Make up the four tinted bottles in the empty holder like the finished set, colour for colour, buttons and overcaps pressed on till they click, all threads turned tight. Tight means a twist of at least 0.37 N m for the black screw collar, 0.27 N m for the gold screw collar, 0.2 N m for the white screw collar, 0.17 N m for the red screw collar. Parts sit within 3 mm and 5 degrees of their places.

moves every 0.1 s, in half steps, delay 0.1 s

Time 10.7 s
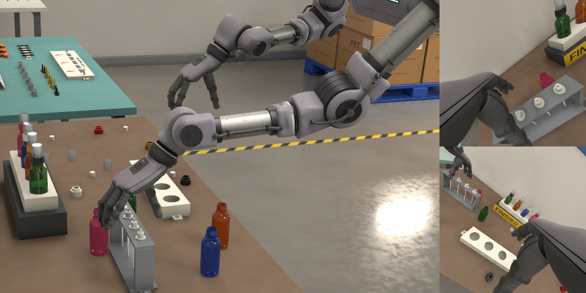C521 R491641690500600500407500464096t515488623i526605624m505606625r484606622l460602603e580589747 L462668577500600500593500536096t515512623i526395624m505394625r484394622l460398603e565601581

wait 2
Rr501490501l500498501
Rr504458494l505476507
Rr505437467l511447495
Rr503450447l512440467
Rr501479458l507463454
Rr500497480l501490466
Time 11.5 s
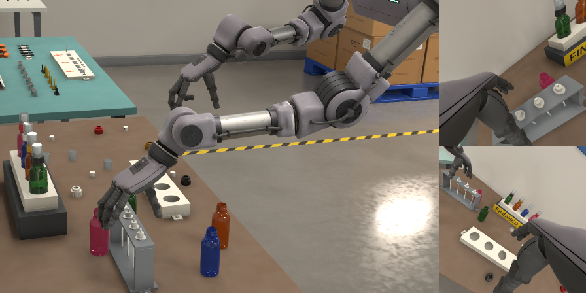C521 R491641690500600500407500464096t515488623i526605624m505606625r489542590l472547597e580589747 L462668577500600500593500536096t515512623i526395624m505394625r484394622l460398603e565601581

Rr500499493l499502485
Rr500500495l500501494
R494498492500498500500t500503501i500497501m500496500 L496494499
R484496479500492500500t500507501i499493501m500493500 L488484495
R467494459500484500500t500510501i499490501m500490500 L475468488
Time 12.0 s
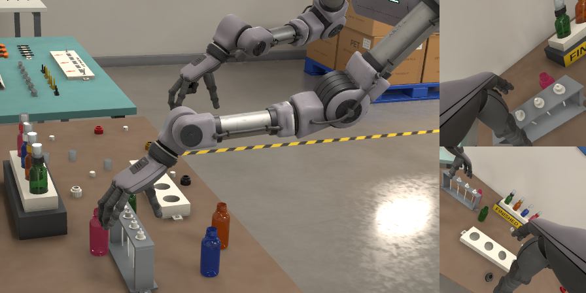C521 R491641690500600500407500463096t515488623i526605625m505605625r489540567l473538560e580590746 L461668577500600500593500536096t515512623i526395624m505394625r484394622l460398603e564600581

R451488438500478500500t500511501i499490500m500490500 L464454486
R442484422500474500500t500510500i499491500m500489500 L458448483
R436484413500470500500t500510500i499490500m500489500 L458448483
R434484412500468500500t500501500i500500499m500499500 L470462488
R436482413500468500500t500516500i499492500m500492499r500500498l500500498 L483478495
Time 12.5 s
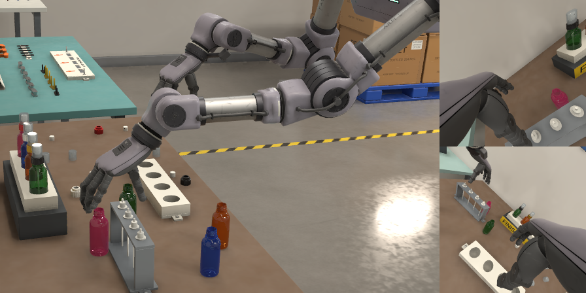C521 R478638672500600500417500444069t515504625i524588626m505589625r489540566l473538560e569610719 L452656573500600500593500536096t515512623i526395624m505394625r484394622l460398603e556593577

R437482415500468500500t500501500i500499500m500498500r500500499l500500499 L494490497
R436482413500468500500t500502499i500495500m500495500
R434482415500470500500t500507499i500495500m500495500
R434484415500470503500t502528495i499486498m500486497r500500498l500500498
R436484416500470503500t500503500i500499500m500499500r500500501l500500501
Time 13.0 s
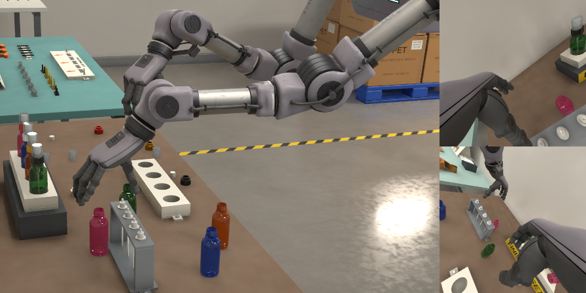C521 R460634648501600500438501422056t515511624i524582625m505582625r489540565l473538559e546613686 L450653572500600500593500536096t515512623i526395624m505394625r484394622l460398603e554591576

R437484415500468500500t500490501i500505500m500505501l500500501
R434482412500468500500
R436482416499470501500
R436484416499470501500
R434486415500470500500
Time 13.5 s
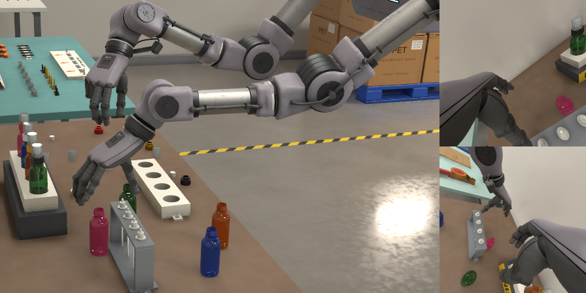C521 R443629624501600500464500407056t515512625i524583625m505583625r489540566l473538559e525599664 L450653572500600500593500536096t515512623i526395624m505394625r484394622l460398603e554591576

R443486426500474500500
R457488444500480503500
R475496468500490503500
R488500486499496501500
hold
